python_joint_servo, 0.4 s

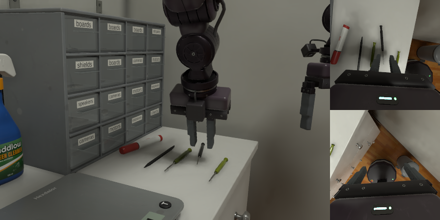R joints 14 -9 -7 91 -24 -108 32, 504 -98 98, 0 0 -100, 0 -100 0, 110. L joints 74 35 -101 76 -46 -7 87, 590 150 49, 26 -22 -94, -65 -76 0, 26. Torso joints 805. Camera 39 433 247, 92 -33 -21, -33 -94 3
right.servo_j([0.253, -0.161, -0.124, 1.586, -0.419, -1.882, 0.562])
right.gripper.move(0.110)
left.servo_j([1.292, 0.618, -1.770, 1.322, -0.811, -0.126, 1.522])
left.gripper.move(0.026)
torso.move(0.805)

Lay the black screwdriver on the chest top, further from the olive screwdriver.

right.servo_j([0.251, -0.160, -0.125, 1.588, -0.419, -1.882, 0.563])
left.servo_j([1.297, 0.516, -1.770, 1.206, -0.821, -0.129, 1.619])
